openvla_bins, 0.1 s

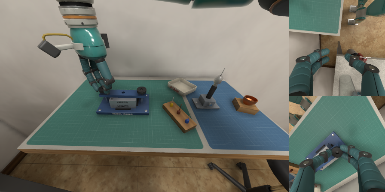R -125 -27 288, -1 78 63, -76 -41 50, 19, tips 0 -20 145, 12 16 147, -12 18 147. L -338 16 148, 0 76 65, 2 65 -76, 38, tips 0 28 145, 12 -27 147, -12 -27 147. Base. Head 0 40. Camera 240, 0 -76 -64

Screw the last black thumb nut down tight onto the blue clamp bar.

127 128 128 128 160 154 9 128 128 128 128 128 128 128 128 128 128 128 128 128 128 128 77 128 128 128 128 128 128 128 128 128 128 128 128 128 128
